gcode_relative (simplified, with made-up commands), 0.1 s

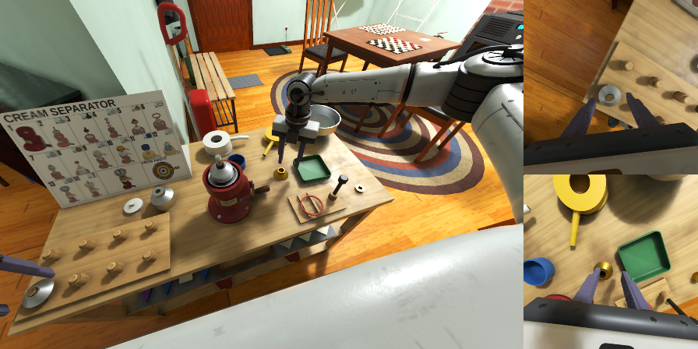R 528 -227 58, 0 0 -100, -56 -83 0, 50. L 322 485 50, 0 0 -100, 66 -76 0, 73. Base. Head -15 52. Camera 143 -20 520, 60 -16 -78, -26 -96 0

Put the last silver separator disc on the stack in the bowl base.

T2 G91 G1 X0.4 Y0.6 Z-9.3
